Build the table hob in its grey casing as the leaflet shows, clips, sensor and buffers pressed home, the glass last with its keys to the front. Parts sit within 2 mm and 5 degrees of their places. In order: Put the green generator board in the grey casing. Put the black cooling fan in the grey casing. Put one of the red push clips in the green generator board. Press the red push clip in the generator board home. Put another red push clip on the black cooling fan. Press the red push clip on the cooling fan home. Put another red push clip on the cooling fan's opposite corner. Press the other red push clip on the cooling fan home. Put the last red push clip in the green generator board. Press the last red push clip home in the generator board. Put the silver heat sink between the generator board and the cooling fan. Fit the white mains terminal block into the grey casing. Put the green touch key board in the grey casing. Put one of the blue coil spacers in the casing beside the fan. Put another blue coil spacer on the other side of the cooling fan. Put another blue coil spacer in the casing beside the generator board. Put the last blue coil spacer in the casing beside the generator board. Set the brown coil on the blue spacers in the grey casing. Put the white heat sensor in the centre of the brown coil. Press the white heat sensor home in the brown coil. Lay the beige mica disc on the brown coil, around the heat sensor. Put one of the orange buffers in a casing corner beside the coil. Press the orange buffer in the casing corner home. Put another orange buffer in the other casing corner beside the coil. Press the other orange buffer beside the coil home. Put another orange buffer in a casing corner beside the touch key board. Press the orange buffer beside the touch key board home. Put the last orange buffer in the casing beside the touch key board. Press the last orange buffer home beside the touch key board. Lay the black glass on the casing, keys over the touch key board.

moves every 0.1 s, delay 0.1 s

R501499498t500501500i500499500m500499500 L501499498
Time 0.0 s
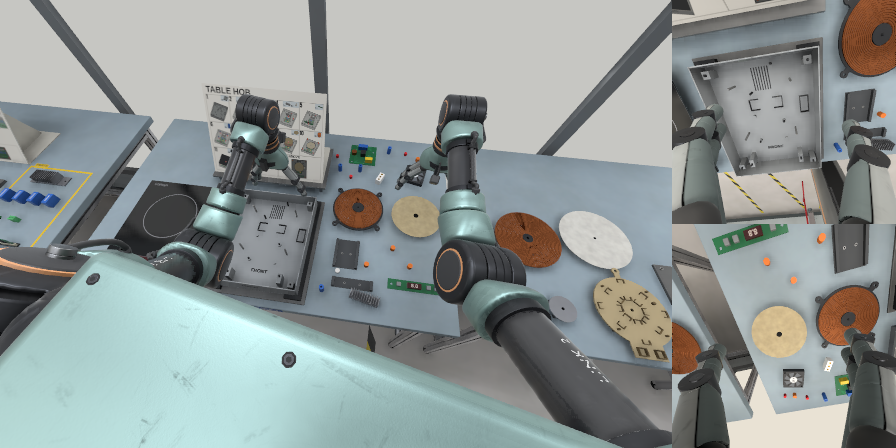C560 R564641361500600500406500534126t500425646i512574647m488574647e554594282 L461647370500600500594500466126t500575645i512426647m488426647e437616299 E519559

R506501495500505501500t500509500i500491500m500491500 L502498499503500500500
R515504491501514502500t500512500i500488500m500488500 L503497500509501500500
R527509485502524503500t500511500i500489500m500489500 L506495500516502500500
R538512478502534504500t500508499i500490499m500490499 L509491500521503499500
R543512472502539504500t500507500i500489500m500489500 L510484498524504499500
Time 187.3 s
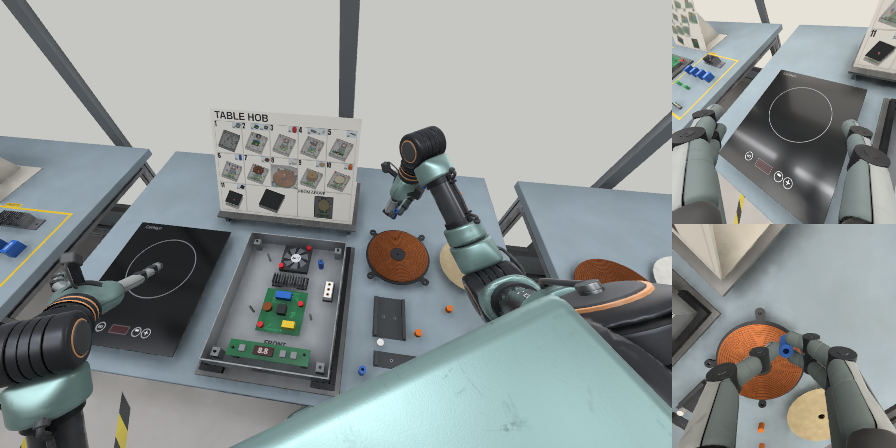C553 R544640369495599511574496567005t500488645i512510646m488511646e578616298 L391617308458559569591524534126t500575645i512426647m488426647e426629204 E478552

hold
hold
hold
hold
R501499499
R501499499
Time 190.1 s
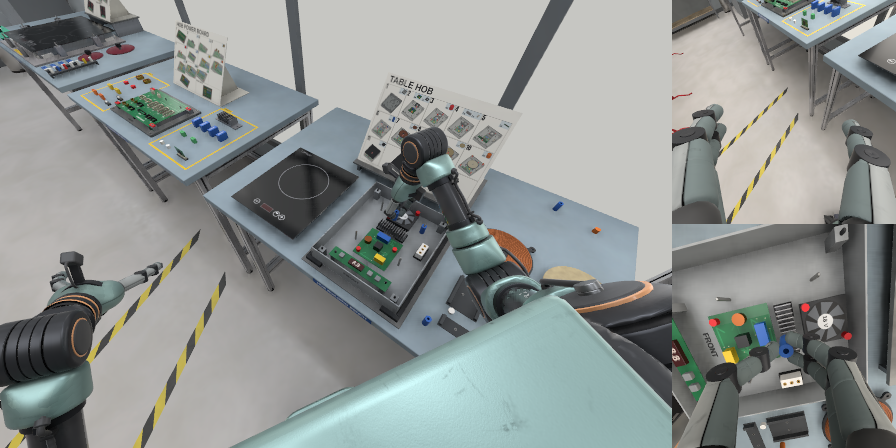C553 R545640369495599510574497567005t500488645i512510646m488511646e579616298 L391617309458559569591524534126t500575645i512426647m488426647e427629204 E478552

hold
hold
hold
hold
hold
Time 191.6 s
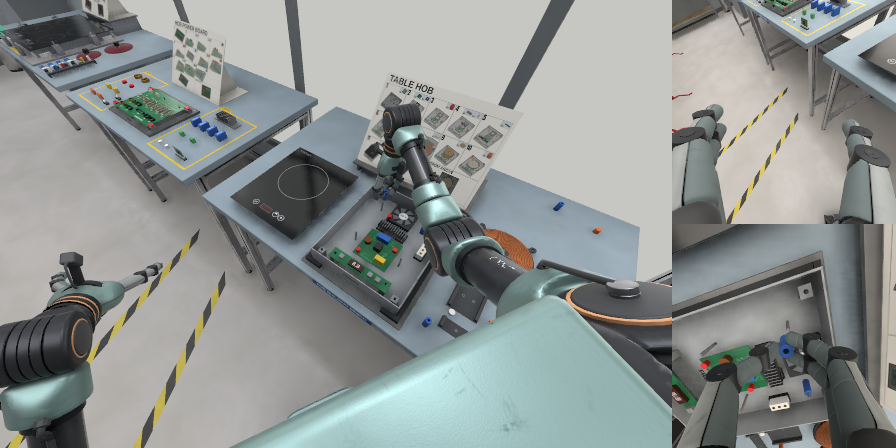C553 R540644391499600499580501560005t500488645i512510646m488511646e558604316 L391617308458559569591524534126t500575645i512426647m488426647e427629203 E478552

R500503499
hold
hold
hold
hold
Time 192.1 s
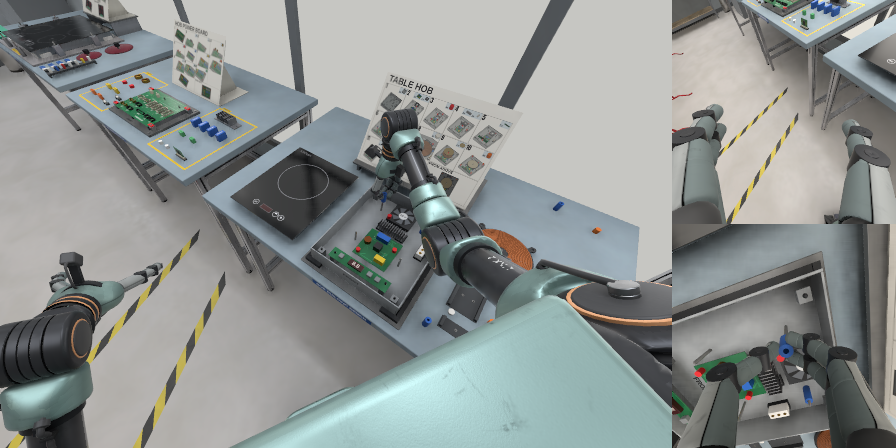C553 R540646392500600500580500560005t500488645i512510646m488511646e558605316 L391617308458559569591524534126t500575645i512426647m488426647e427629204 E478552

R501501499502500501500
R501502499504500502500
R501504499504500502500
R501504499
R501505499
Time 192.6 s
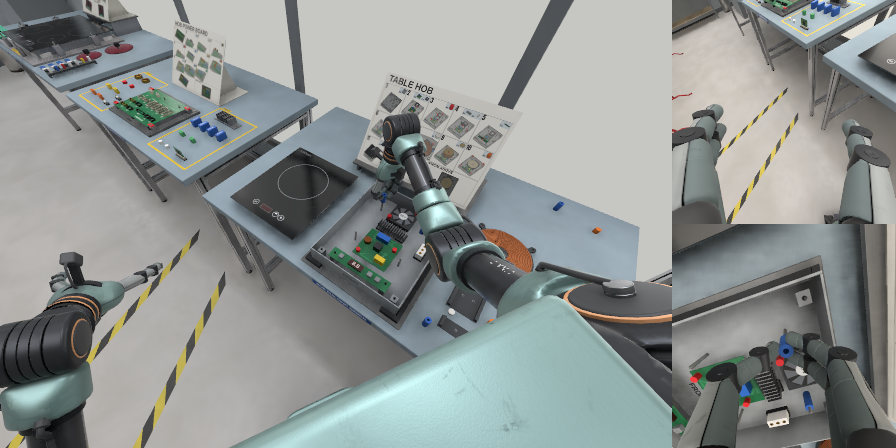C553 R540648392497600505580499560005t500488645i512510646m488511646e560607314 L391617308458559569591524534126t500575645i512426647m488426647e426629204 E478552

R500506499
R500510499
R500514499
R500516499
R500515499
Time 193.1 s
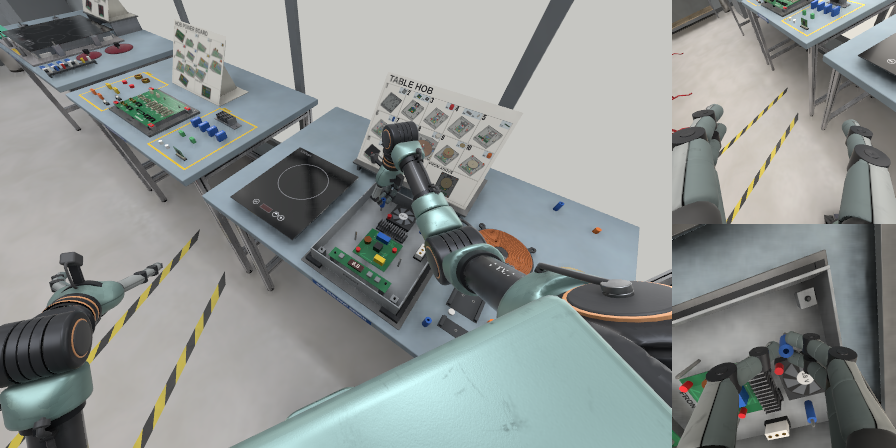C553 R540654392497600505580499560005t500488645i512510646m488511646e559608313 L391617308458559569591524534126t500575645i512426647m488426647e427629204 E478552

R500512498
R500507498
R500503499
hold
hold
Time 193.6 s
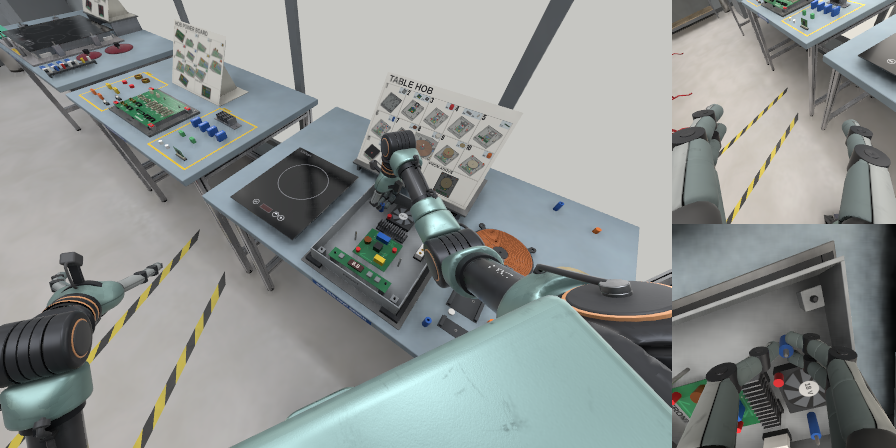C553 R540658392497600505580499560005t500488645i512510646m488511646e559609312 L391617308458559569591524534126t500575645i512426647m488426647e427629204 E478552

Rt500503499i500497499m500498500
Rt500501500i500499500m500499500
Rt500498500i500502500m500502500
Rt500497500i500503500m500503500
Rt500496500i500504500m500504500
hold
Ri500504500m500503500
Rt500499500i500503500
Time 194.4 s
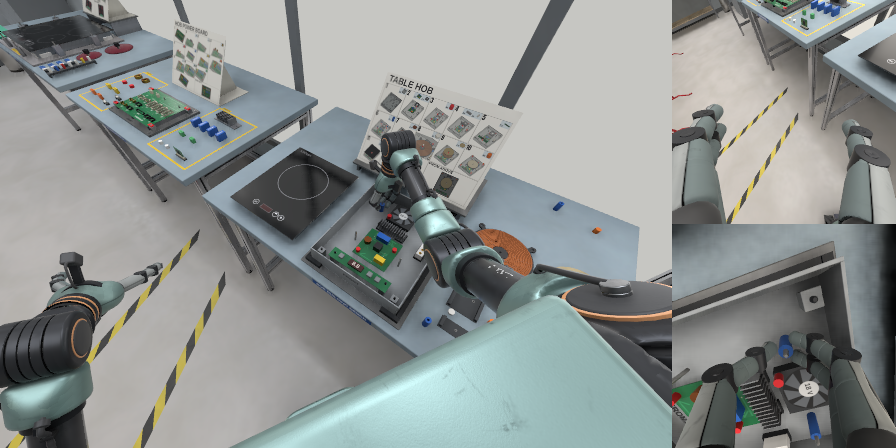C553 R540658392497600505580499560015t500483645i512515647m488515646e559609312 L391617308458559569591524534126t500575645i512426647m488426647e427629204 E478552

Rt500499500i500503500m500502500
hold
R501494499
R501485499
R502474497
R505467492499500500500
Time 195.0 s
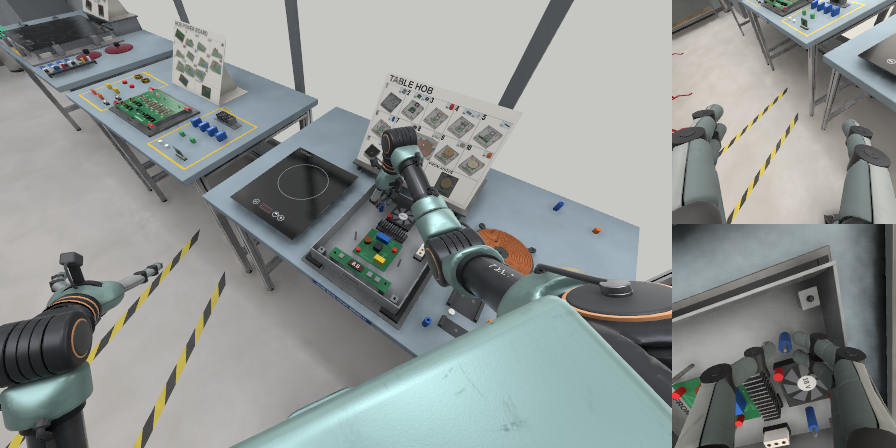C553 R540652392497600505580499560017t500482645i512517647m488517647e560608313 L391617308458559569591524534126t500575645i512426647m488426647e427629204 E478552

R512471482499500499500
R522482471498500499500
R527493464498500499500
R530498462498500499500
R528500464497500499500
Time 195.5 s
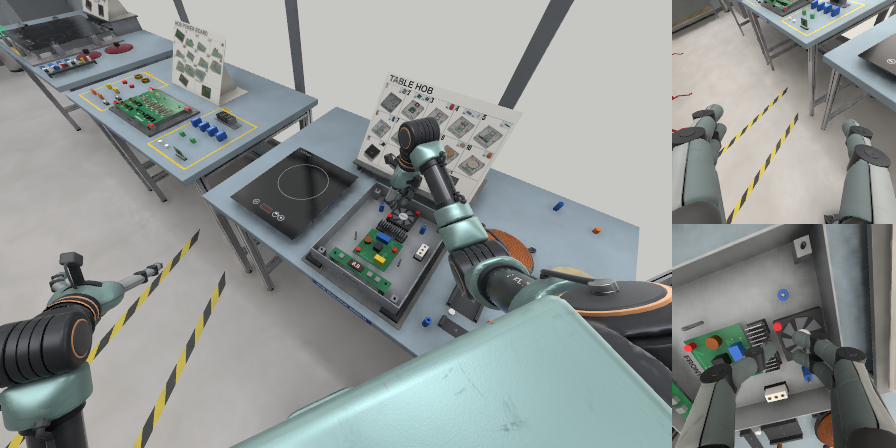C553 R551644377499600503580499560017t500482645i512517647m488517647e576612304 L391617308458559569591524534126t500575645i512426647m488426647e426629204 E478552

R524500467
R519499473498500499500
R515499479
R510499486
hold
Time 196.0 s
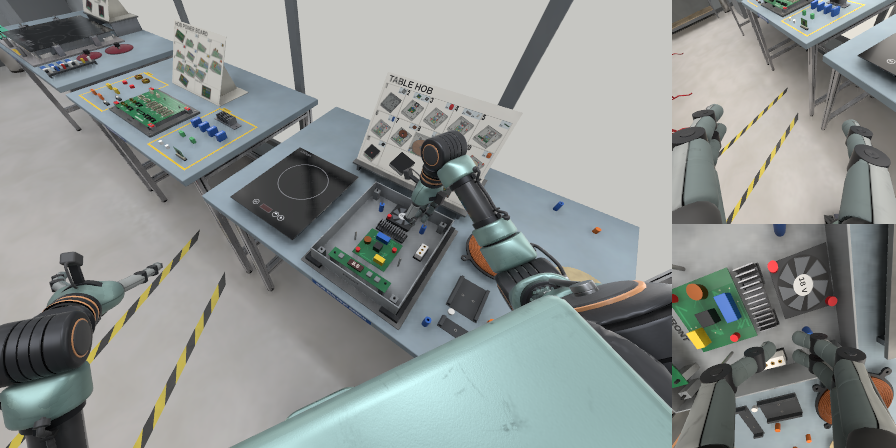C553 R561644365501600501580499560017t500482645i512517647m488517647e592610296 L391617308458559569591524534126t500575645i512426647m488426647e426629204 E478552

hold
hold
hold
hold
R500499498 B504495493
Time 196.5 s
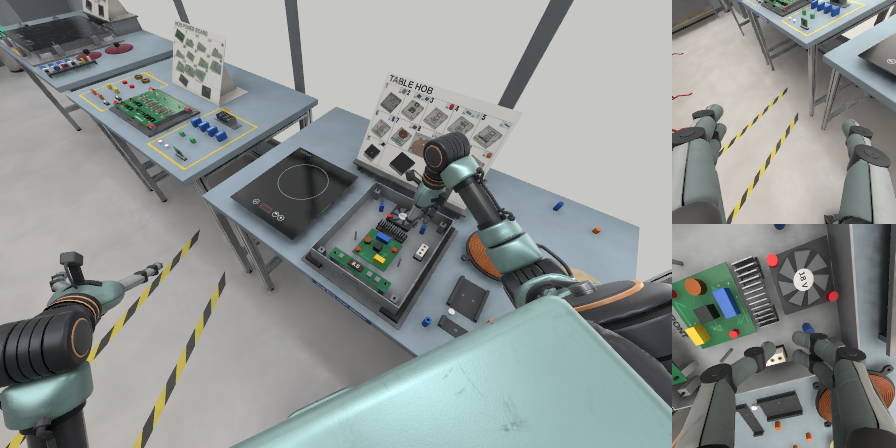C553 R561644364501600500580500560017t500482645i512517647m488517647e593610296 L391617308458559569591524534126t500575645i512426647m488426647e426629204 E478552

B510485481
B516474468
B522464456
R506503504499500501500 B527457446
B531449437
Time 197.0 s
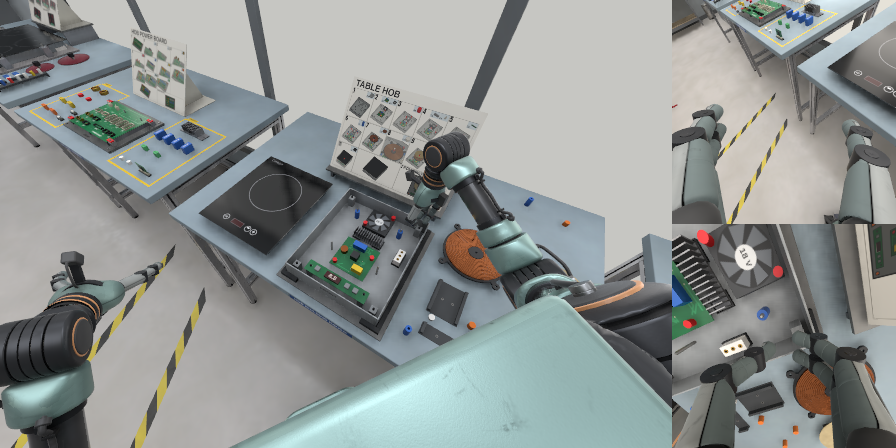C553 R561644365501600500580499560017t500482645i512517647m488517647e594610296 L391617309458559569591524534126t500575645i512426647m488426647e428629205 E478552

B532445433
B532445432
B531446433
B530448434
R500499498 B527454442
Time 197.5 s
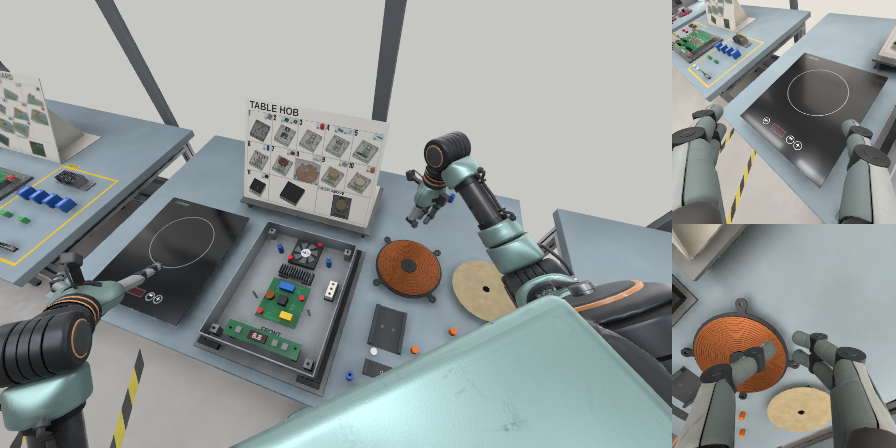C553 R561644364500600500580500560017t500482645i512517647m488517647e593610295 L391617308458559569591524534126t500575645i512426647m488426647e426629203 E478552

B524462451
B520469460
B513480474
B506490487
hold
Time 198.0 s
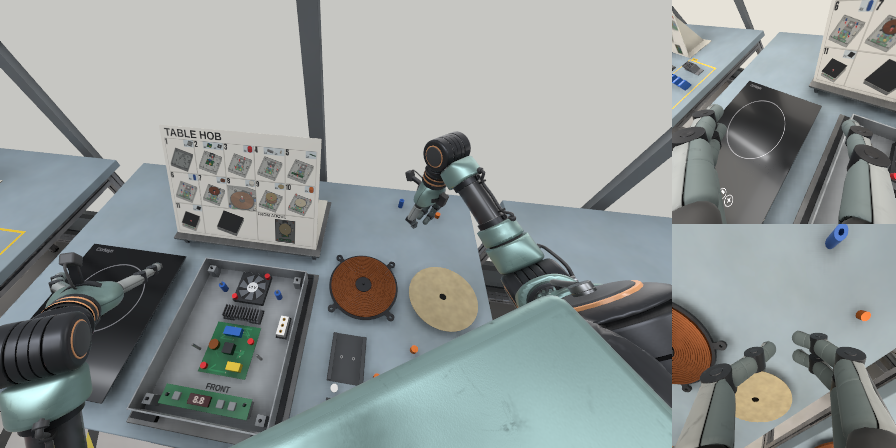C553 R560645363500600499580500560017t500482645i512517647m488517647e592610294 L391617307458559569591525534126t500575645i512426647m488426647e425629202 E478552

hold
hold
hold
hold
hold
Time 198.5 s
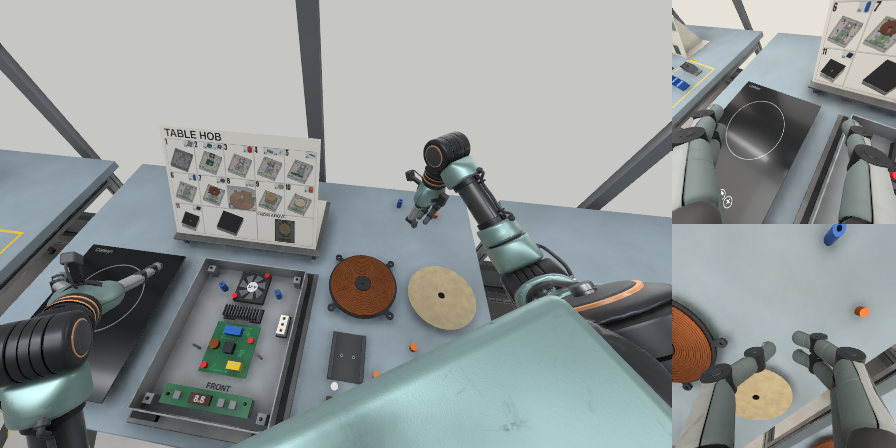C553 R561644364500600500580500560017t500482645i512517647m488517647e593610296 L391617308458559569591524534126t500575645i512426647m488426647e426629204 E478552

hold
hold
hold
R498501508t500498500i500502500m500502500
R497503519t500496500i500503500m500504500
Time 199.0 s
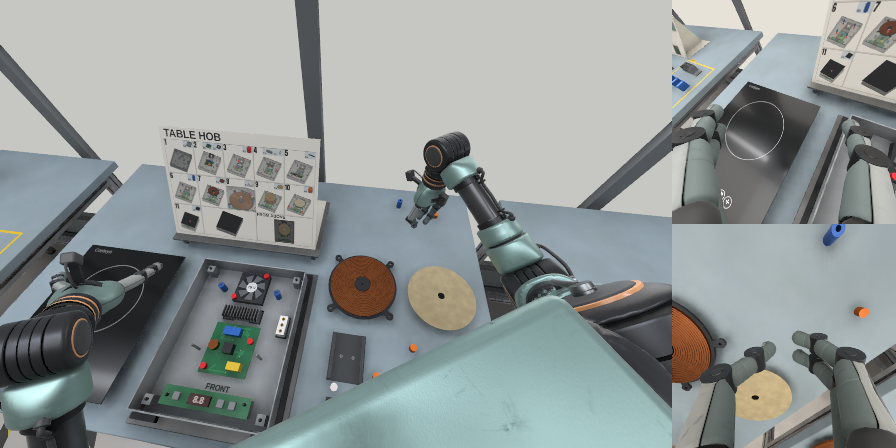C553 R561645366500600500580500560018t500482645i512517647m488517647e591611297 L391617308458559569591524534126t500575645i512426647m488426647e426629204 E478552

R495505530i500503500
R494506536m500502500
R493507540
R493507542501501500500
R493506539
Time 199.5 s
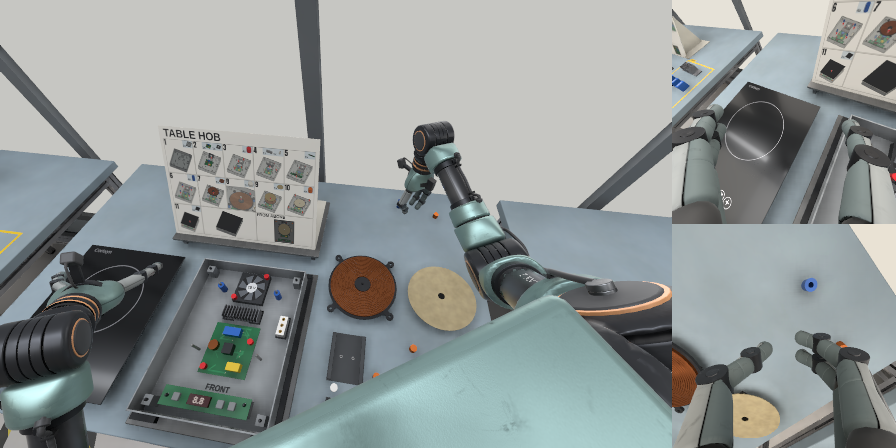C553 R558649385500600499580501560025t500478645i512520647m488520647e574608310 L391617308458559569591524534126t500575645i512426647m488426647e427629204 E478552

R495506534
R496505525
R497504517
R498502509
hold
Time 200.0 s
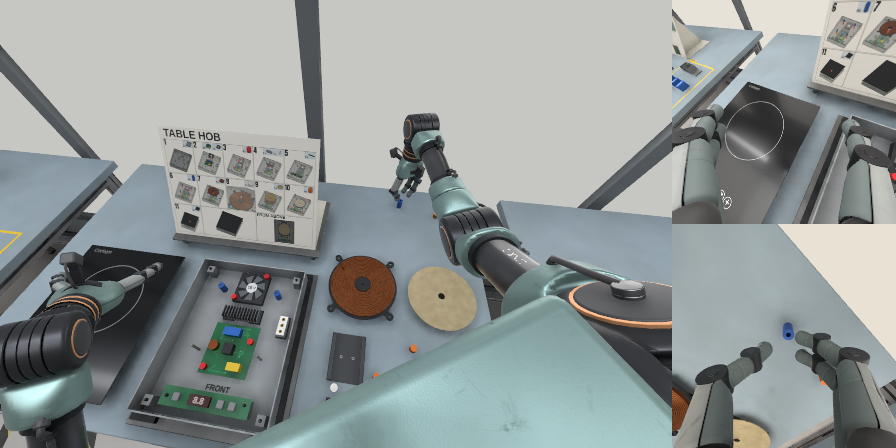C553 R556652398500600499580501560025t500478645i512520647m488520647e565600319 L391617308458559569591524534126t500575645i512426647m488426647e427629204 E478552

hold
hold
R501508499501500500500
R502517500
R502521500
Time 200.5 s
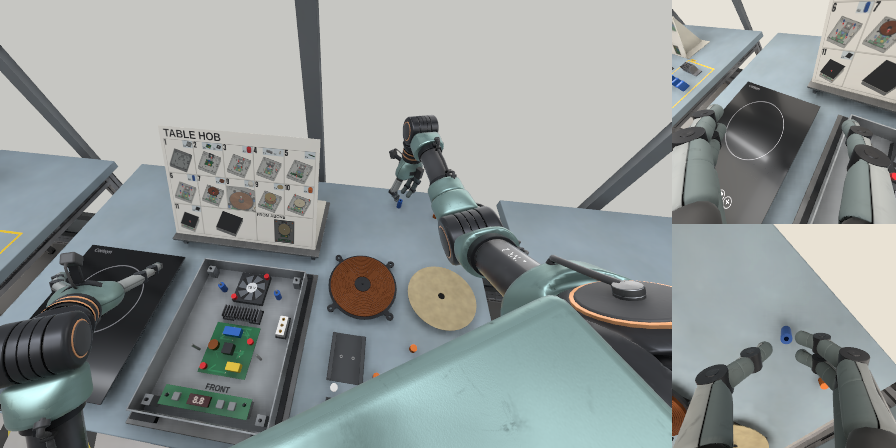C553 R556656398500600500580500560025t500478645i512520647m488520647e565600319 L391617308458559569591524534126t500575645i512426647m488426647e426629204 E478552

R501518500
R500510499
R500502499
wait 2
Rt500504500i500495500m500496500
Rm500495500
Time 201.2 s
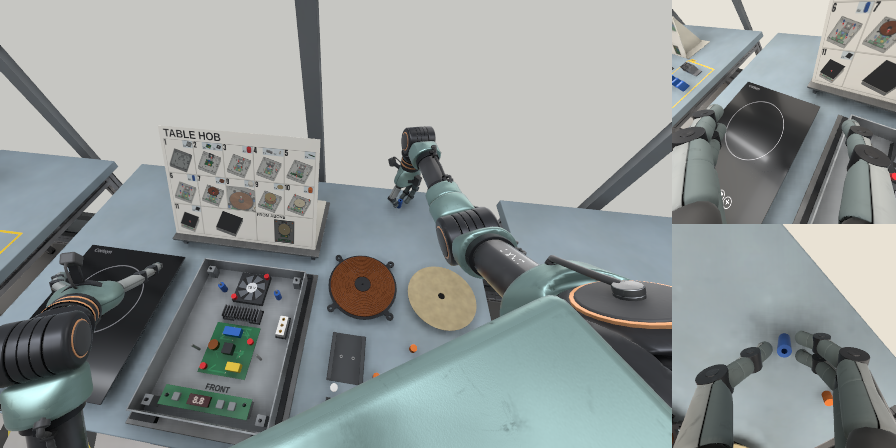C553 R556661399500600500580500560024t500479645i512520647m488520647e564600319 L391617308458559569591524534126t500575645i512426647m488426647e426629204 E478552

Rt500504500i500494500m500495500
Rt500504500i500494500m500495500
Rt500504500i500494500m500495500
Rt500504500i500494500m500495500
Rt500504500i500494500m500495500
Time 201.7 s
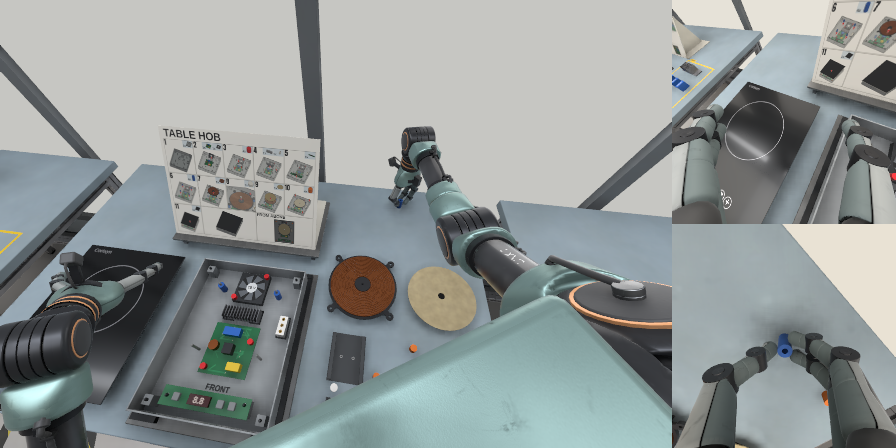C553 R556661399500600500580500560009t500485645i512511647m488512647e564600319 L391617308458559569591524534126t500575645i512426647m488426647e426629204 E478552

Rt500504500i500494500m500495500
Rt500501500i500498499m500499500
R500499498t500503498i500497498m500498498
Rt500507497i500495497m500495498
Rm500495498
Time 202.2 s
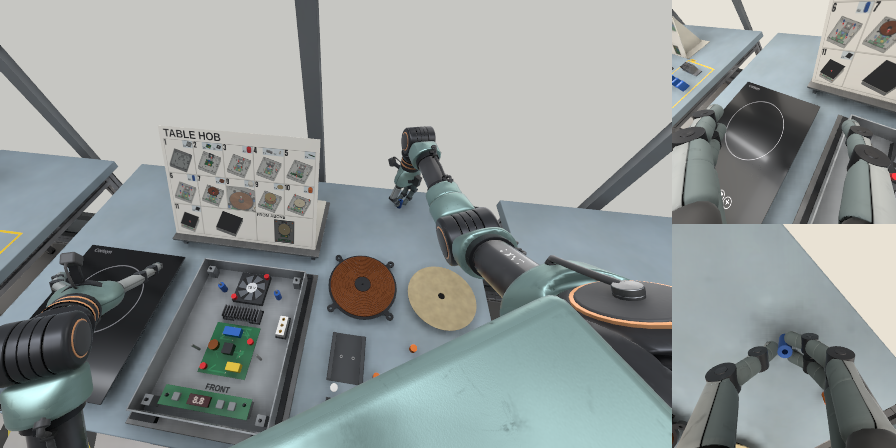C553 R556661399500600500580500560006t500486645i512509647m488510646e564601319 L391617308458559569591524534126t500575645i512426647m488426647e426629204 E478552

R500497499
R500487499
R500475499
R500465498
R500461498
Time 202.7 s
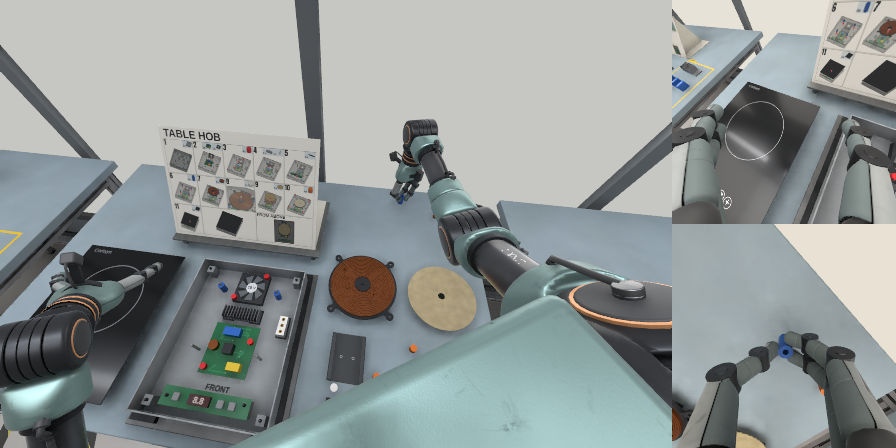C553 R556652398500600501580500560005t500487645i512508647m488510647e565600319 L391617308458559569591524534126t500575645i512426647m488426647e426629204 E478552

R500464499
R500473499
R500485498
hold
hold
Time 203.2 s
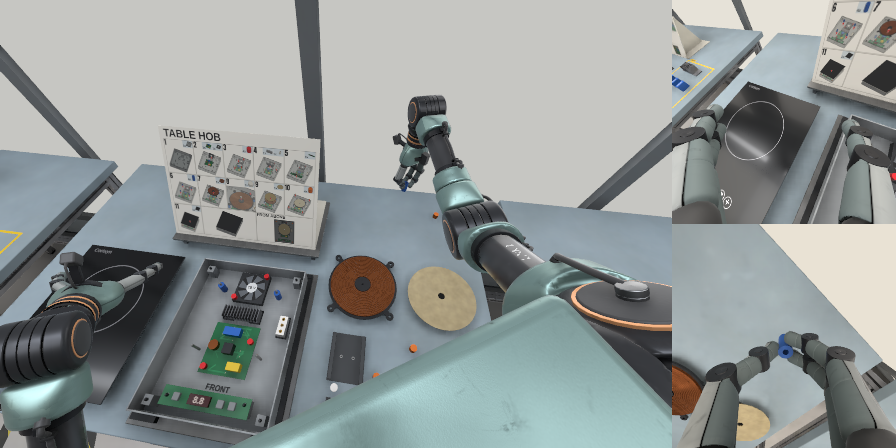C553 R556641398500600500580500560005t500487645i512508647m488510647e567598321 L391617308458559569591524534126t500575645i512426647m488426647e426629204 E478552

hold
hold
B499503499
B497508498
B494515497
B492522496
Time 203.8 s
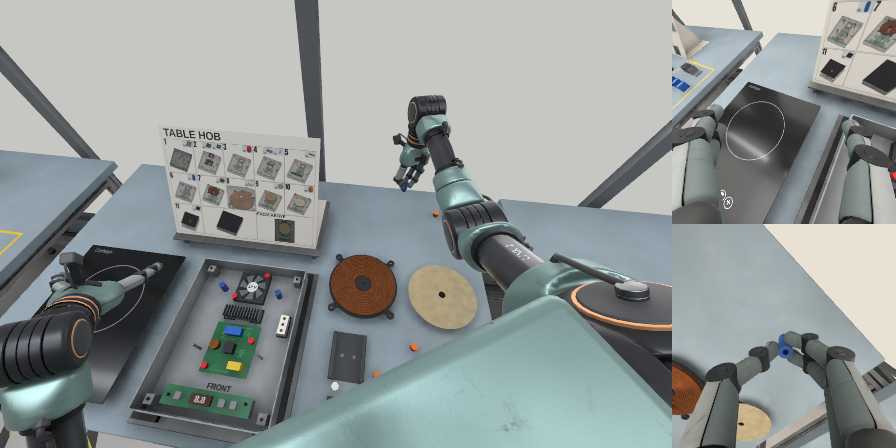C553 R556641398500600500580500560005t500487645i512508647m488510647e566598319 L391617308458559569591524534126t500575645i512426647m488426647e425629203 E478552

B490528494
B488533492
B486538491
B485542491
B483547490
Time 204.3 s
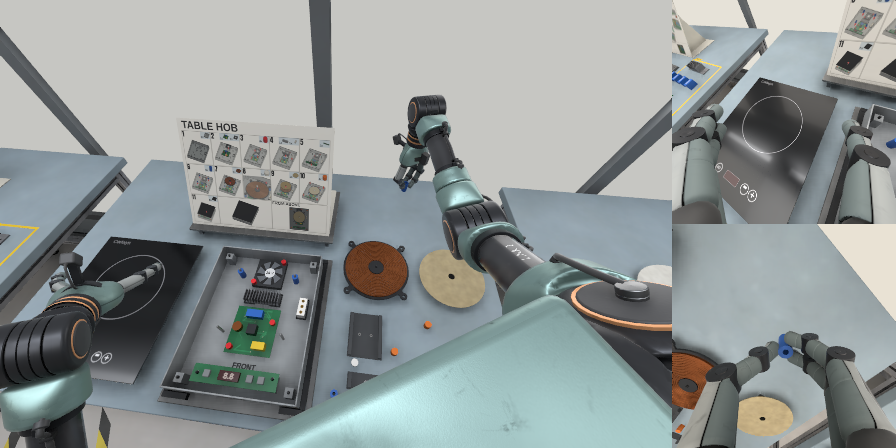C553 R556641398500600500580500560005t500487645i512508647m488510647e566598320 L391617308458559569591524534126t500575645i512426647m488426647e426629203 E478552

B481552489
B480556488
B479559487
B478562486
B476566485
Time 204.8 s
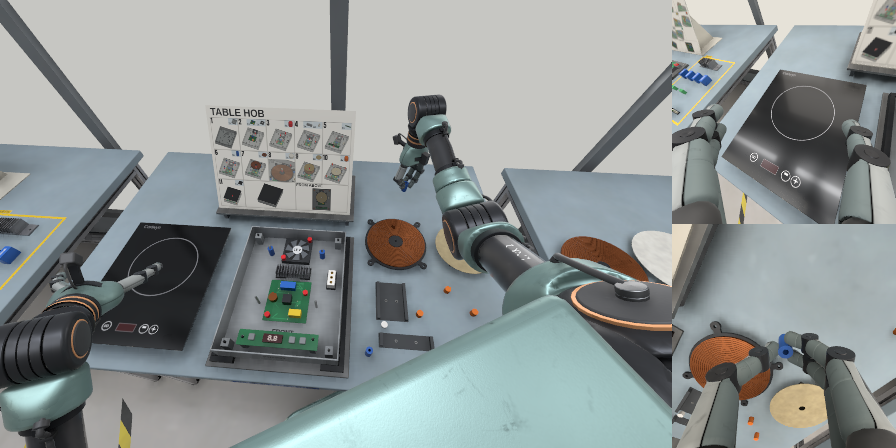C553 R556641398500600500580500560005t500487645i512508647m488510647e566598320 L391617308458559569591524534126t500575645i512426647m488426647e426629203 E478552

B476567485
B476568485
B476568485
B475569485
R500499500 B476568485
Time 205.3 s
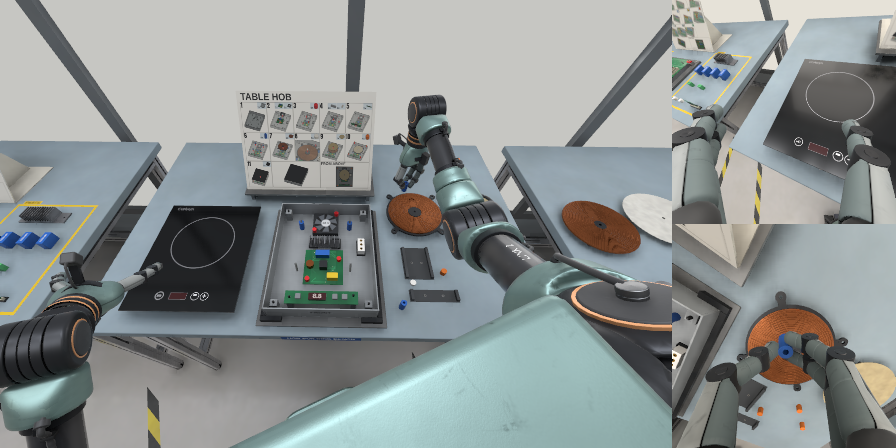C553 R556641398500600500580500560005t500487645i512508647m488510647e566598320 L391617308458559569591524534126t500575645i512426647m488426647e426629204 E478552

B476567485
B477565486
B477565486
B478560487
B479558487
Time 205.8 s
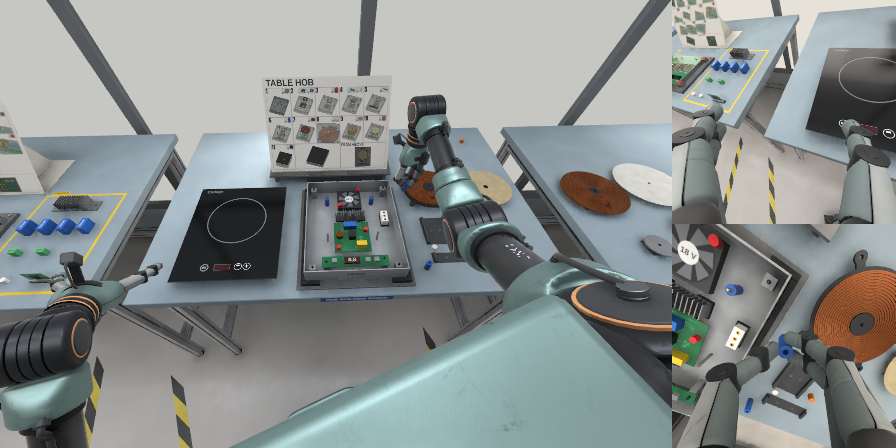C553 R557640399500600500580500560005t500487645i512508647m488510647e567598321 L391617308458559569591524534126t500575645i512426647m488426647e427629204 E478552

B481554488
B482550489
B483546490
B485542491
B487536492
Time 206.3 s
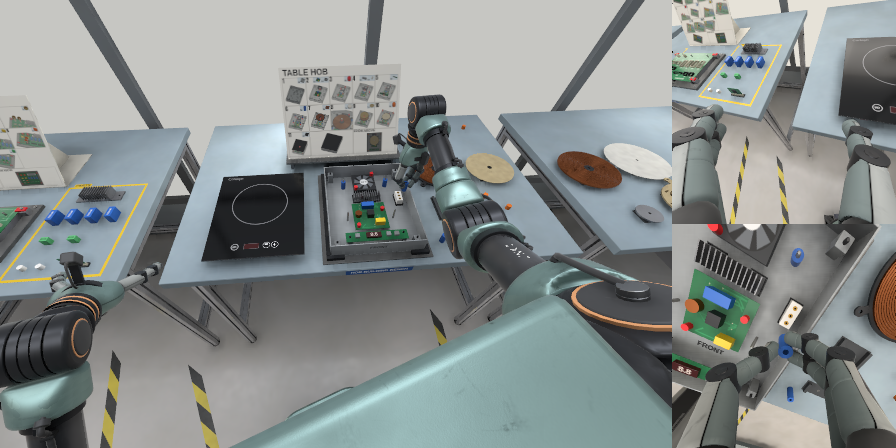C553 R556640399500600500580500560005t500487645i512508647m488510647e567598321 L391617308458559569591524534126t500575645i512426647m488426647e427629204 E478552

B489530493
B491525494
B493518496
B495512497
B498506499
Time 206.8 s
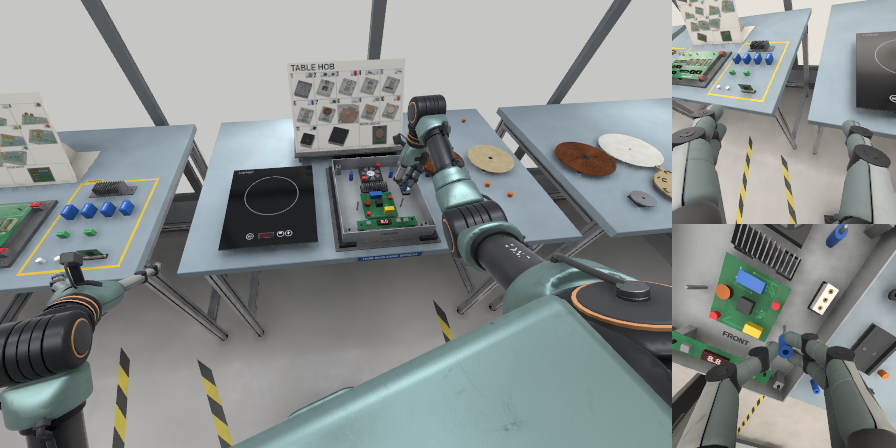C553 R557640399500600500580500560005t500487645i512508647m488510647e567598321 L391618308458559569591524534126t500575645i512426647m488426647e427629204 E478552

hold
hold
hold
hold
hold
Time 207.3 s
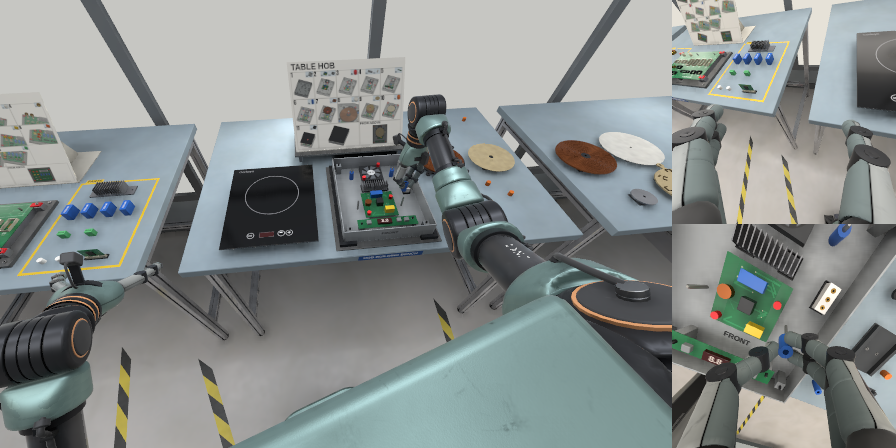C553 R556641398500600500580500560005t500487645i512508647m488510647e566598320 L391617308458559569591524534126t500575645i512426647m488426647e426629203 E478552

hold
hold
hold
R502504498
R504509496500501500500
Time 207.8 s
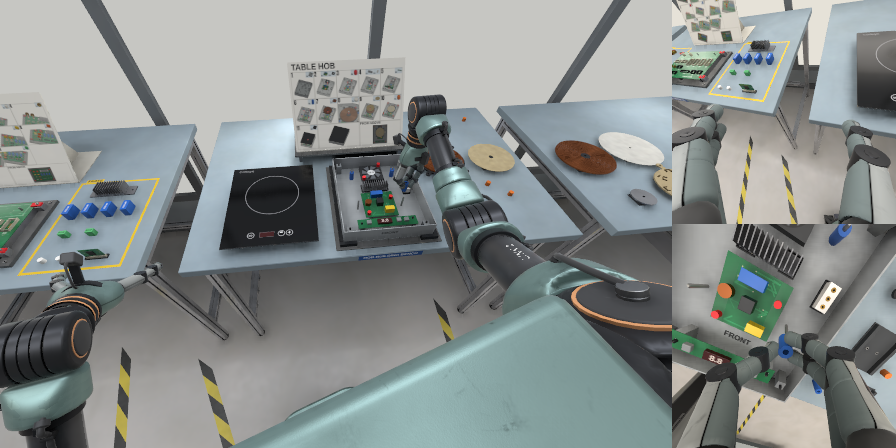C553 R557641398500600500580500560005t500487645i512508647m488510647e567598320 L391617308458559569591524534126t500575645i512426647m488426647e426629204 E478552

R504511496
R501511498
R500507499
hold
hold
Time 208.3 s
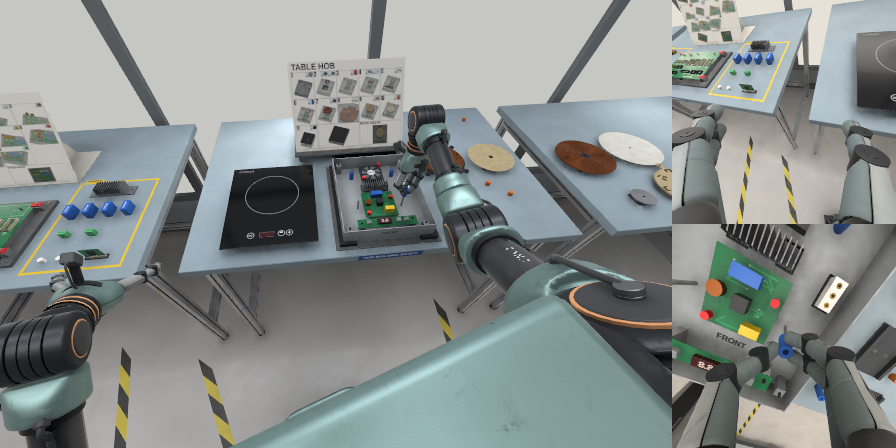C553 R558646398500600500581500559005t500487645i512508647m488510647e567599319 L391617308458559569591524534126t500575645i512426647m488426647e426629204 E478552

hold
R500501499500500498500
R499504499500500496500
R499505499
R499504499501500499500
R500503499
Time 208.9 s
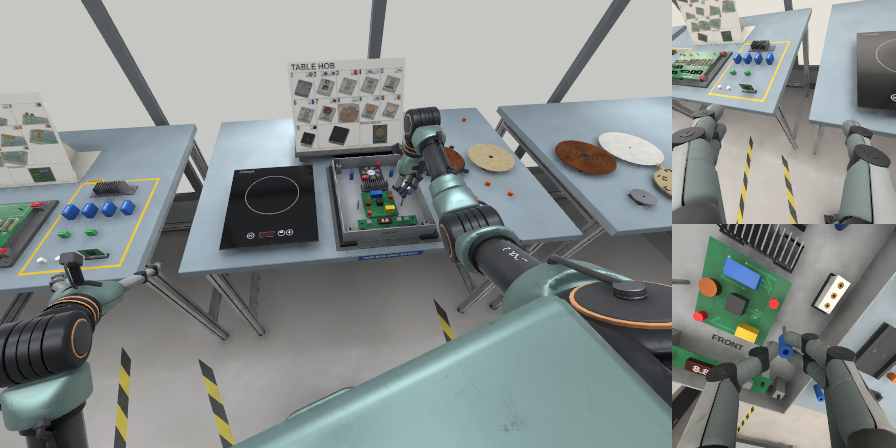C553 R558648398504600500581497559005t500487645i512508647m488510647e566600319 L391617308458559569591524534126t500575645i512426647m488426647e427629204 E478552

R500504499
R501509499
R500514499
R500516499
R500515498
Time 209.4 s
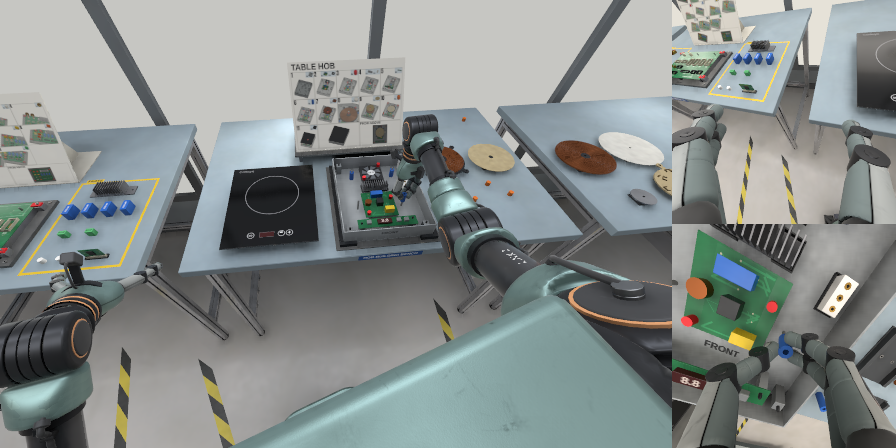C553 R558654398504600501581497559005t500487645i512508647m488510647e565601319 L391617308458559569591524534126t500575645i512426647m488426647e426629204 E478552

R500511498
R500507499
hold
hold
hold
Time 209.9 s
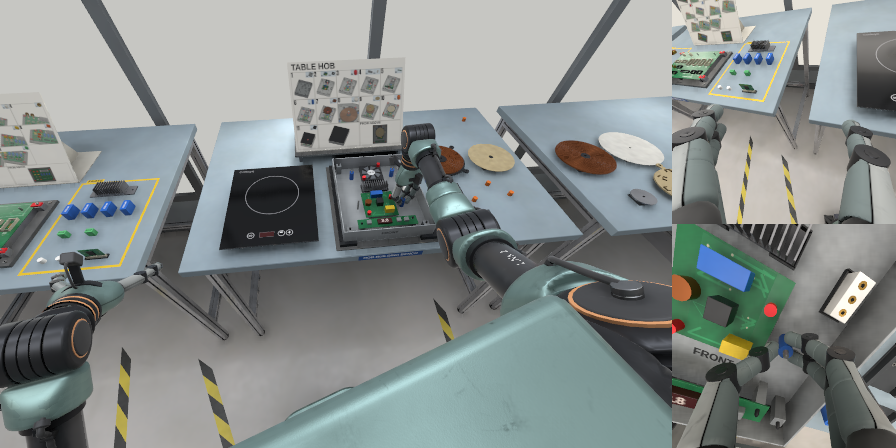C553 R558658398504600501581497559005t500487645i512508647m488510647e564601318 L391617308458559569591524534126t500575645i512426647m488426647e426629204 E478552

R500499498
Rt500504498i500497499
Rt500501500i500499500m500499500
Rt500499500i500501500m500501500
Rt500498500i500502500m500502500
Rt500497500i500503500m500504500
Rt500496500i500505500m500505500
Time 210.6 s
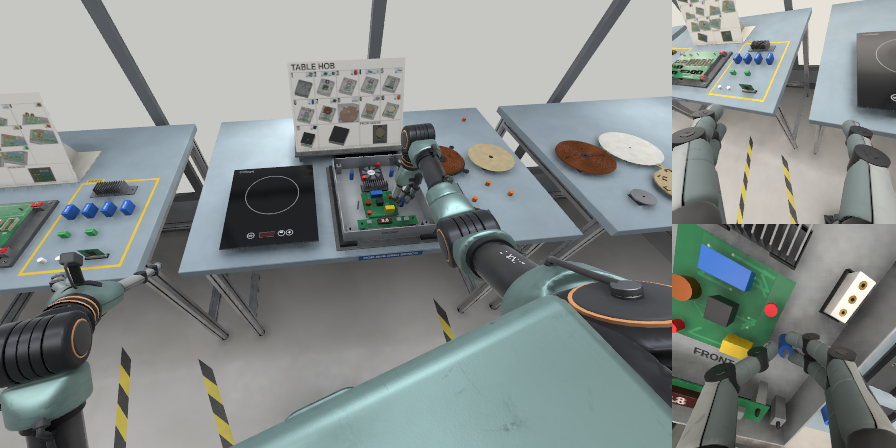C553 R558659398504600501581497559009t500485645i512510647m488512647e564601318 L391617308458559569591524534126t500575645i512426647m488426647e426629204 E478552

Rt500496500i500507500m500505500
Rt500498500
hold
hold
R500498499
R500492499499500502500
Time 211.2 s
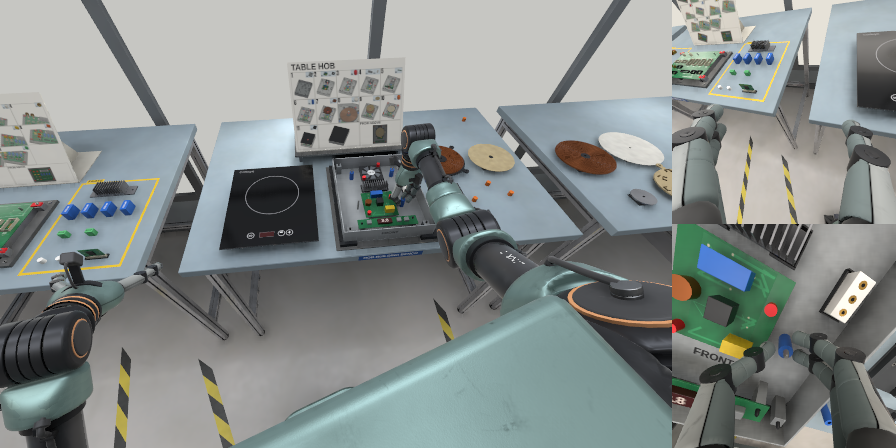C553 R558659398504600501581497559018t500482645i512517647m488517647e564601318 L391617308458559569591524534126t500575645i512426647m488426647e426629204 E478552

R500486499499500504500
R501485499
R501487498
R500491499
hold
